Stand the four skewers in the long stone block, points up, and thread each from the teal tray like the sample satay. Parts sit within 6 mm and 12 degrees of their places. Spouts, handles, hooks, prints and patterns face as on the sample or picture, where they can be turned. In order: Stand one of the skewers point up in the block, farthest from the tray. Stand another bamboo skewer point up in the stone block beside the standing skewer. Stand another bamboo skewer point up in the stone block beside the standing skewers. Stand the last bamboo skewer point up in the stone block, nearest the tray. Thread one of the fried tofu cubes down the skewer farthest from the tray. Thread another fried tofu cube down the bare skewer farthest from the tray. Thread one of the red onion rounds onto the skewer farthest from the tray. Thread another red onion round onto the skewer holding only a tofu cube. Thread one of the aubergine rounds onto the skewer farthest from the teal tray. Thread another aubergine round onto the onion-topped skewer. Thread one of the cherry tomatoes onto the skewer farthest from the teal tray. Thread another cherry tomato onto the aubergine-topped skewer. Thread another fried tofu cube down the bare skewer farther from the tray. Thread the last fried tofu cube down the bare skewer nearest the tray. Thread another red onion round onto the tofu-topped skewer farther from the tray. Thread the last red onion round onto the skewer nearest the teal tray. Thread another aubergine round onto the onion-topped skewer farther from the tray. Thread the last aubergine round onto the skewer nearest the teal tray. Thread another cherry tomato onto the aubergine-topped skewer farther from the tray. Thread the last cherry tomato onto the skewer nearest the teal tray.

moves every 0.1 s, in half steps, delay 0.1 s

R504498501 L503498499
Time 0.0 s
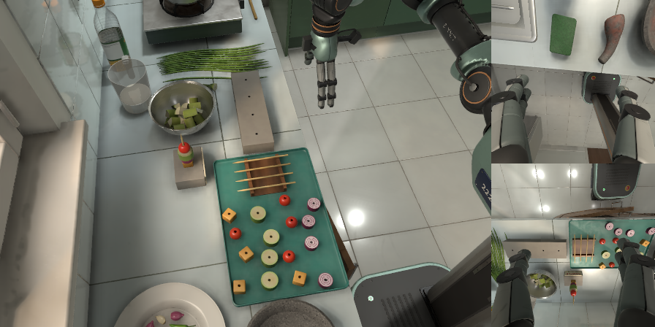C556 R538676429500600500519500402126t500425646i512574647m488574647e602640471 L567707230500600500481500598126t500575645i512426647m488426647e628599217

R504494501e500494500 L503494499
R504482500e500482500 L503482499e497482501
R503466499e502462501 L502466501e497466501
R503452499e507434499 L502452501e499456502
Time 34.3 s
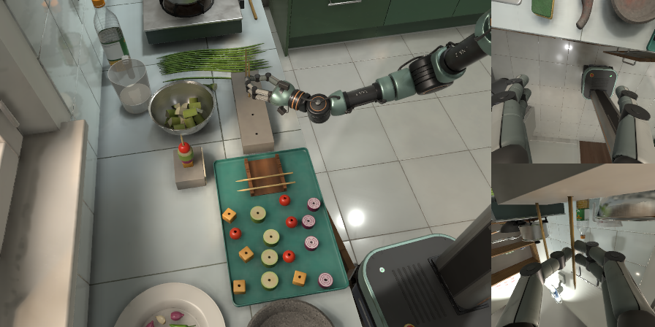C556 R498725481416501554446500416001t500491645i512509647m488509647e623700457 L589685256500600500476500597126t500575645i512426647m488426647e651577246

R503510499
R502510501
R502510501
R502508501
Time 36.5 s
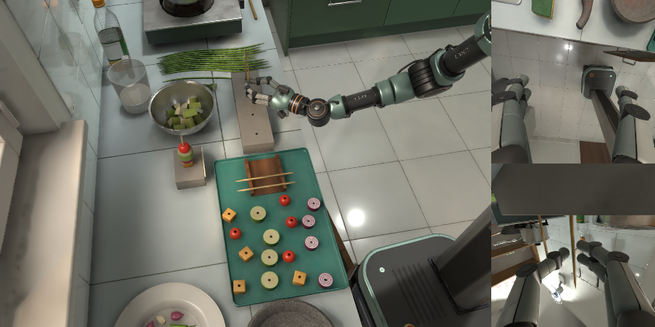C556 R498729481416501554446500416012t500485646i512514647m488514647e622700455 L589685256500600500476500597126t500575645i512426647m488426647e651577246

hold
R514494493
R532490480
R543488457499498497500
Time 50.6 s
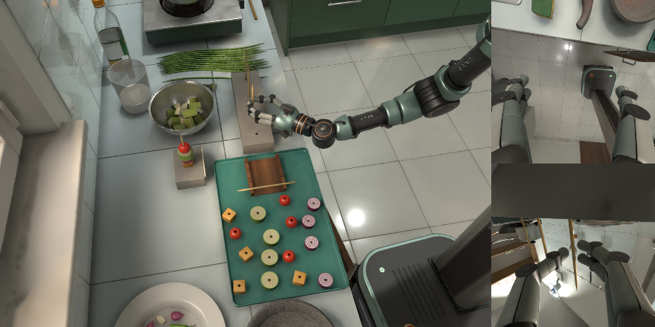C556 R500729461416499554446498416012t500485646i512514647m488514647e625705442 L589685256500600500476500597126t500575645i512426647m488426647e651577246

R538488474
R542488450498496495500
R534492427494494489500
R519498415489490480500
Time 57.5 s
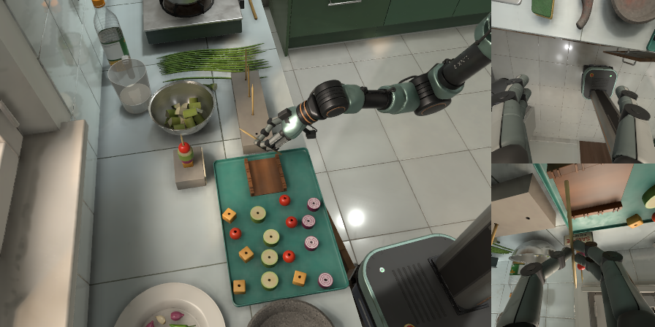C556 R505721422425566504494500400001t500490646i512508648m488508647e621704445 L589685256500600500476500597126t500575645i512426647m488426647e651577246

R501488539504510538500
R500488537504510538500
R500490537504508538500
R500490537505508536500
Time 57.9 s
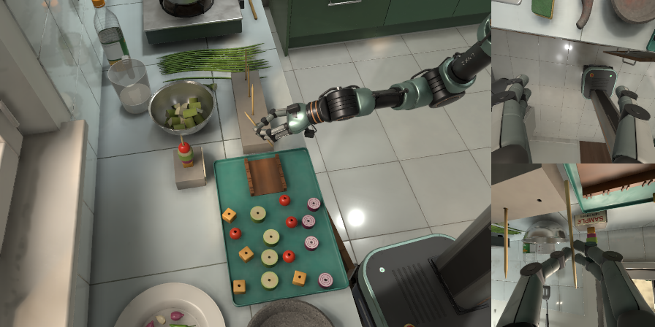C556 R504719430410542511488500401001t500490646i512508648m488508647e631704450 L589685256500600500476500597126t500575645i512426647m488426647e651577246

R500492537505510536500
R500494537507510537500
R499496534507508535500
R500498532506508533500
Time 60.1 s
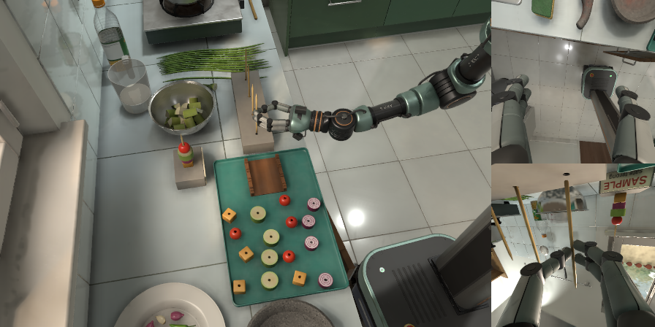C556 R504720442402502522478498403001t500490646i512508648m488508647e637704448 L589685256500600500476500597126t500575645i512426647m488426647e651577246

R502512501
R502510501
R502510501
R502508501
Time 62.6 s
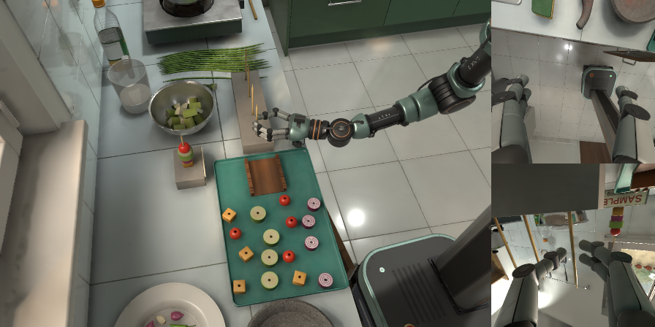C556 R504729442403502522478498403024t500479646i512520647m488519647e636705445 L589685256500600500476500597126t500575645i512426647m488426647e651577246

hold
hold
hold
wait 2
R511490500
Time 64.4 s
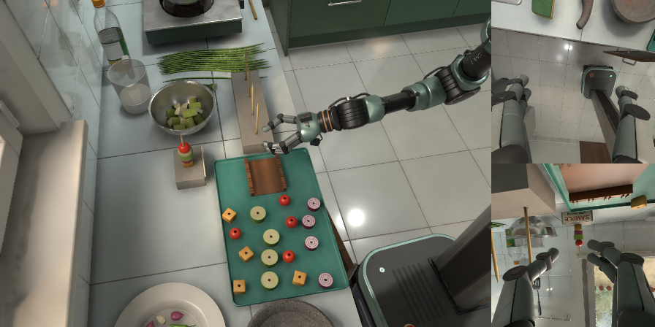C556 R509723422407536495505498400042t500470646i512529646m488529647e638703451 L589685256500600500476500597126t500575645i512426647m488426647e651577246

R479510446506476470500
R477508445506474470500
R475508449507474471500
R471508448509476471500
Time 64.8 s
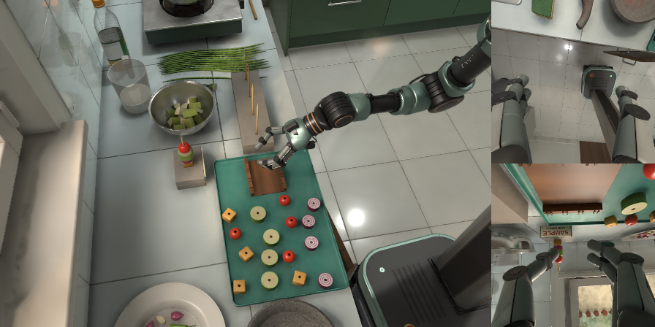C556 R503726408422558479525499403042t500470646i512529646m488529647e622705443 L589685256500600500476500597126t500575645i512426647m488426647e651577246

R468508446509476471500
R467508448510476474500
R463508446513476473500
R461510446515476474500
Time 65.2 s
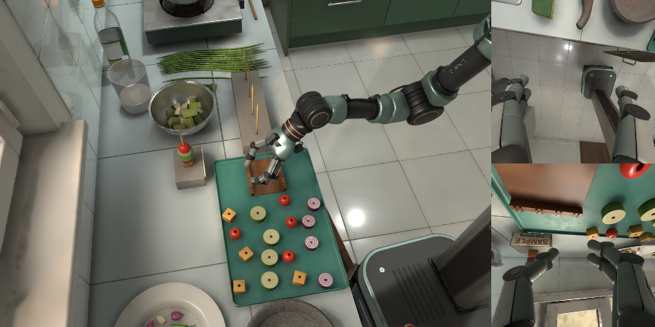C556 R497729397438573472540500409042t500470646i512529646m488529647e609703433 L589685256500600500476500597126t500575645i512426647m488426647e651577246

R458508444514476476500
R459510447514478476500
R460516449515478478500
R465522454515480480500
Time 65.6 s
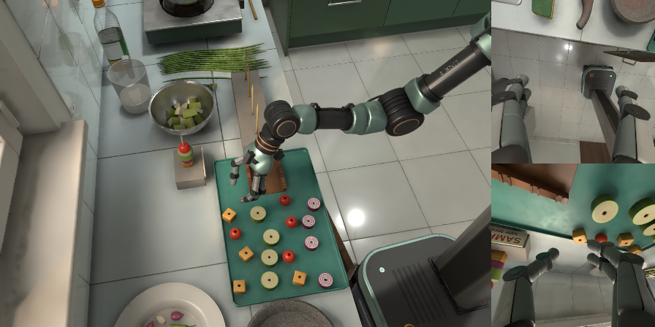C556 R489732385458586471556500417042t500470646i512529646m488529647e590694418 L589685256500600500476500597126t500575645i512426647m488426647e651577246

R477532467512486486500
R486534481507492492500
R496522494
hold
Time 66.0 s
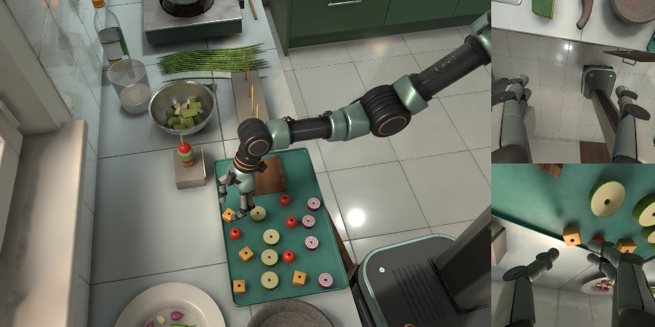C556 R483739377472593475566500424042t500470646i512529646m488529647e577682409 L589685255500600500476500597126t500575645i512426647m488426647e651577246

hold
hold
hold
hold
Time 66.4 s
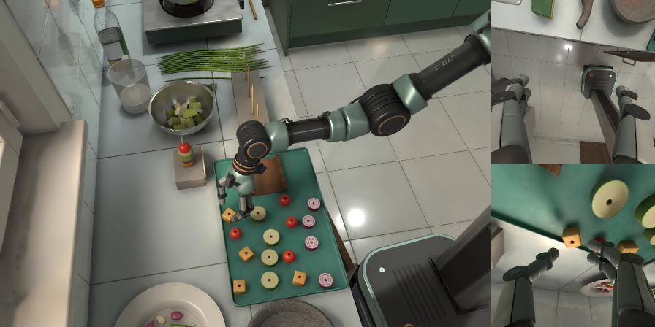C556 R483740377472593475566500424042t500470646i512529646m488529647e577682409 L589685256500600500476500597126t500575645i512426647m488426647e651577246

hold
hold
hold
R504514501
R502532501
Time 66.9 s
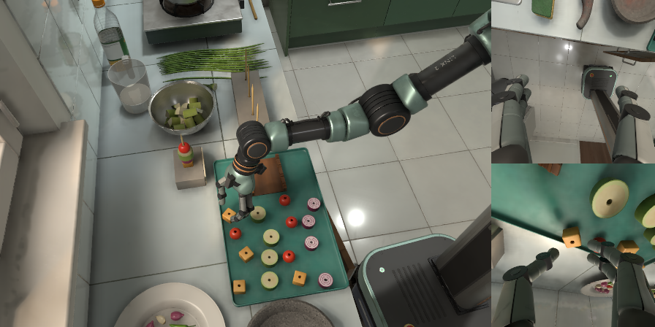C556 R483741377472593475565500424042t500470646i512529646m488529647e577682409 L589685256500600500476500597126t500575645i512426647m488426647e651577246

R500536500
R498530499
R498516499
hold
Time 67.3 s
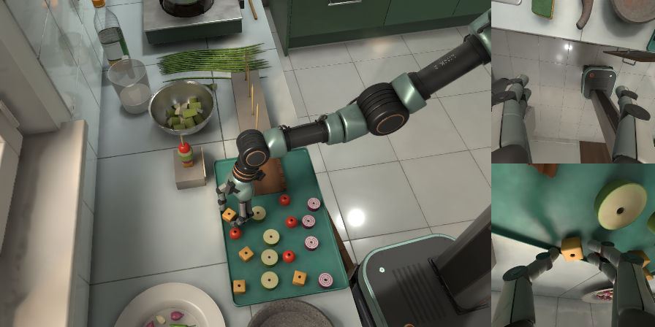C556 R482747376472593475565500424042t500470645i512529646m488529647e575680409 L589685256500600500476500597126t500575645i512426647m488426647e651577246

R503502499500498500500
hold
hold
hold
R502502501t500504500i500495500m500495500
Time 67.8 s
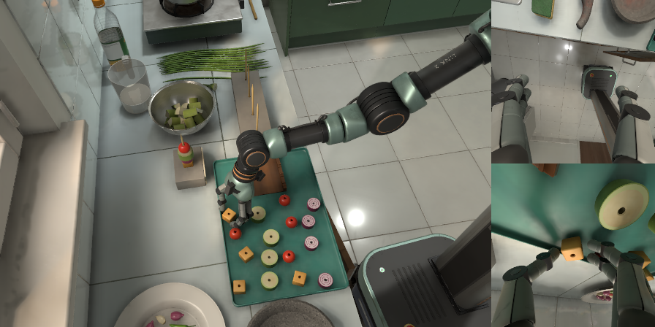C556 R482747376471593476566500425042t500471645i512529646m488529647e575679408 L589685256500600500476500597126t500575645i512426647m488426647e651577246

R502504501t500505500
Rm500495500
Rt500504500i500495500m500495500
Rt500504500i500495500m500495500
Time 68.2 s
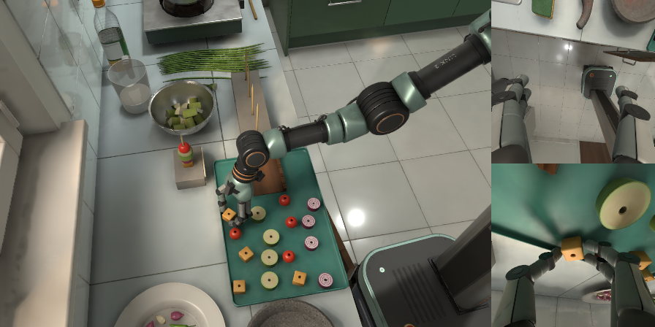C556 R482748376471593476566501425032t500475645i512525646m488525647e575679408 L589685256500600500476500597126t500575645i512426647m488426647e651577246

Rt500504500m500495500
Rt500499500i500495500m500500499
R503498503i500495500m500500499
R503478503i500499500
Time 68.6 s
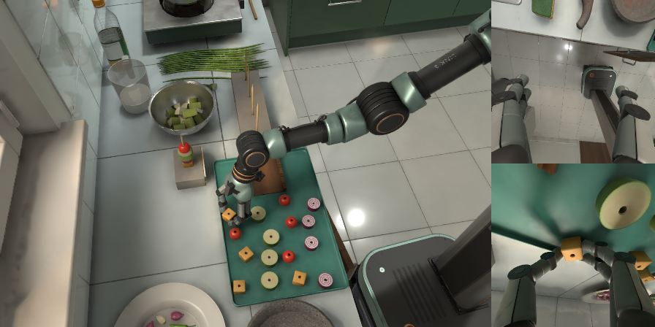C556 R482748376472593475566500425028t500476645i512519647m488523646e575679408 L589685256500600500476500597126t500575645i512426647m488426647e651577246

R504454510498502499500t500504500m500496500
R506440533500506500500t500507499i500499499m500495500
R509436558500510500500t500506499
R512444582500514500500i500496499m500495499
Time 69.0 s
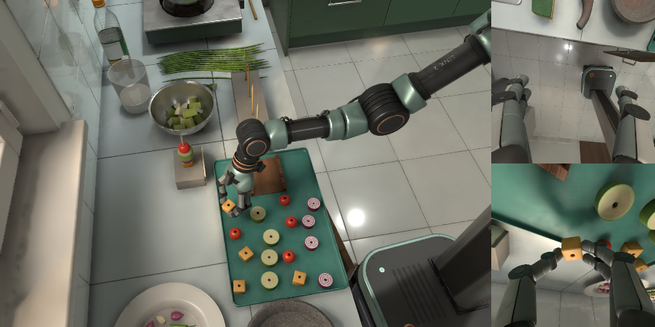C556 R482738381471593476564500423026t500478645i512520647m488522647e577682411 L589685255500600500476500597126t500575645i512426647m488426647e651577246

R513456596498516499500
R512458604500516500500t500504499
R511460601500516500500
R512460600500518500500
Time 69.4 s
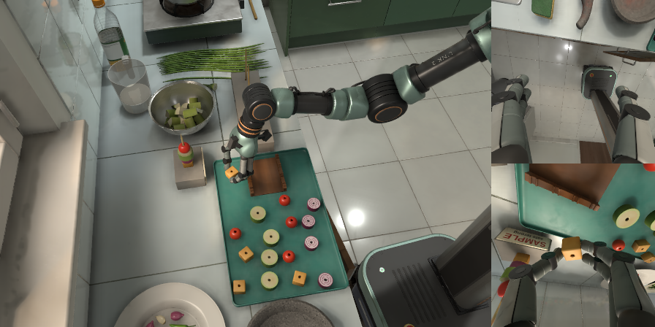C556 R484728401468593480554500416024t500478645i512519646m488521647e581687423 L589685256500600500476500597126t500575645i512426647m488426647e651577246

R513460602500518500500
R514460600500516500500
R514460600500516500500
R511458601500518500500
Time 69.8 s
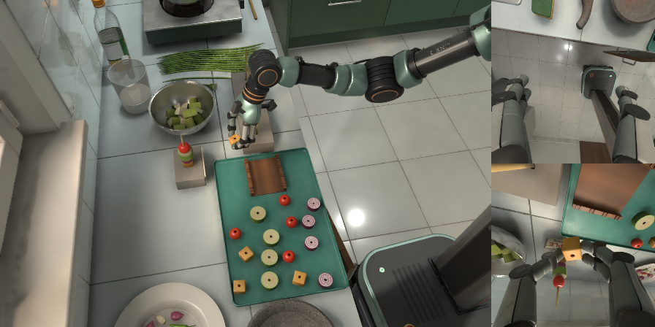C556 R487719426465593484541500409024t500479645i512518646m488520647e584686444 L589685256500600500476500597126t500575645i512426647m488426647e651577246

R513460602501518498500
R513460598498518499500
R513460598500518500500
R513458602500516500500
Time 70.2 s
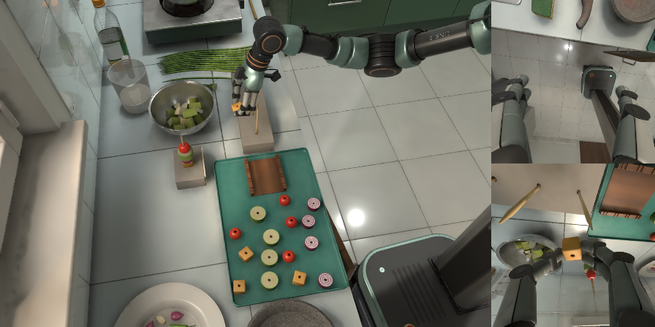C556 R489710448464593489528500404024t500479645i512518646m488520647e586679460 L589685256500600500476500597126t500575645i512426647m488426647e651577246

R514460600500516500500
R513460602500518500500
R513462598500518500500
R513466602500518500500
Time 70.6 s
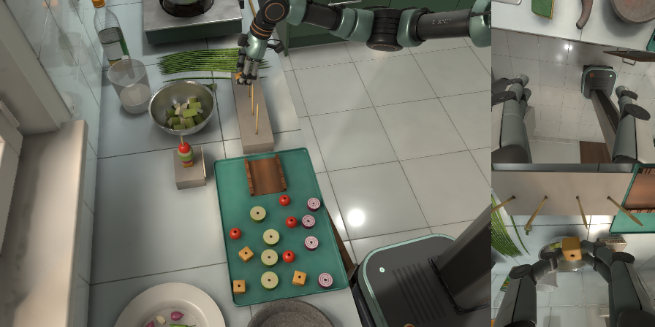C556 R492702470463593494515499401024t500479645i512518646m488520647e590670473 L589685256500600500476500597126t500575645i512426647m488426647e651577246

R515474603500518500500t500504499m500495499
R515482603502518501500
R514486600502518501500
R512492582500514500500
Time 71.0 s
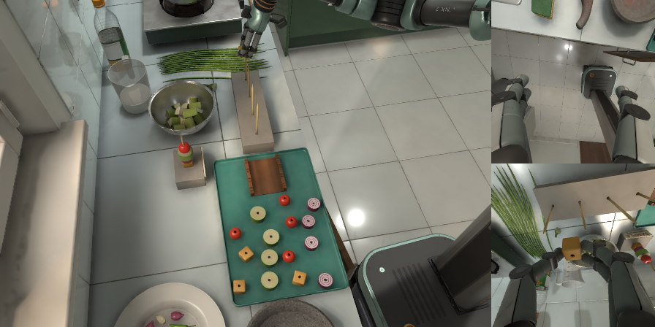C556 R494698490463593498504500400023t500479645i512518646m488520647e592663480 L589685256500600500476500597126t500575645i512426647m488426647e651577246

R509496558500510500500
R506498528
R503498508502502501500
hold
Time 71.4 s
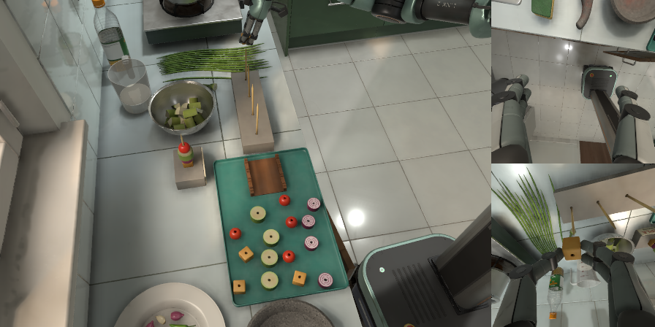C556 R495698501463593500498499400023t500479645i512518646m488519647e593659482 L589685256500600500476500597126t500575645i512426647m488426647e651577246

hold
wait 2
R503498497
hold
hold
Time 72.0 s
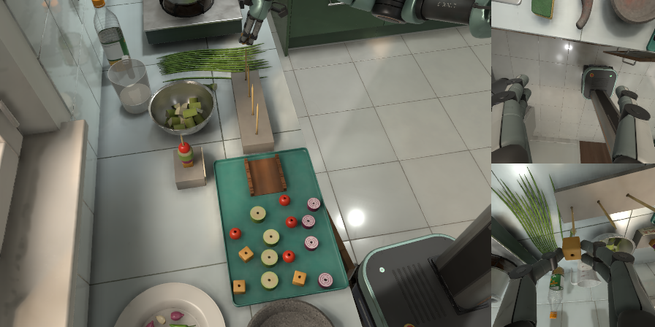C556 R495698501463593501497500400023t500479645i512518646m488519647e593659482 L589685256500600500476500597126t500575645i512426647m488426647e651577246

hold
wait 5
R501502496499496504500
R501508496499490508500
R501514498500488511500
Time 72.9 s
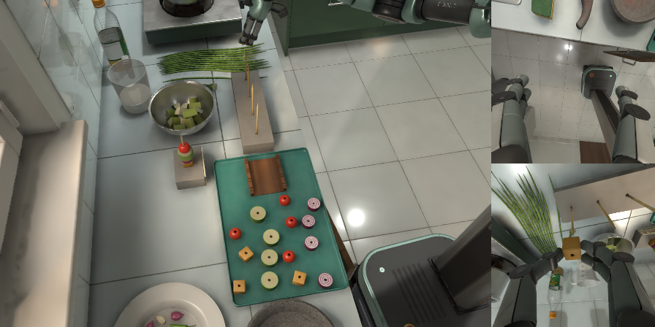C556 R495699500461592500500499400023t500479645i512518646m488519647e595659484 L589685256500600500476500597126t500575645i512426647m488426647e651577246

R501518498500486511500
R501522496499490508500
R503524499
R503522499
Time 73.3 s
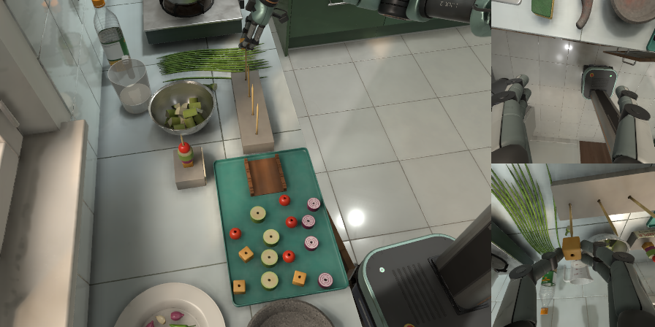C556 R494703500455589496507499400023t500479645i512518646m488519647e598660485 L589685256500600500476500597126t500575645i512426647m488426647e651577246

R501518498
R503512499
R503506499
hold
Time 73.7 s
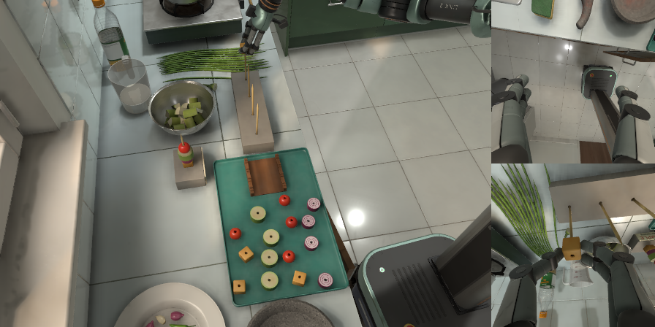C556 R494707500455589496507499400023t500479645i512518646m488519647e598661484 L589685256500600500476500597126t500575645i512426647m488426647e651577246

hold
Ri500499500m500497499
Rt500501500m500499500
R503496499t500499500i500501500m500501500
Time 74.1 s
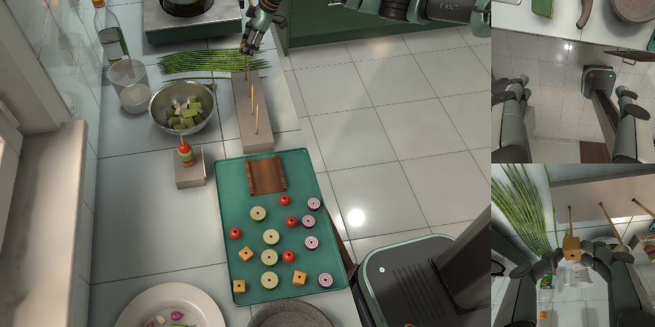C556 R494707500455589496507499400023t500479645i512518646m488519647e598662484 L589685256500600500476500597126t500575645i512426647m488426647e651577246

Rt500498500i500502500m500502500
Rt500497500i500504500m500504500
Rt500496500i500504500m500504500
hold
Rt500499500i500503500m500503500
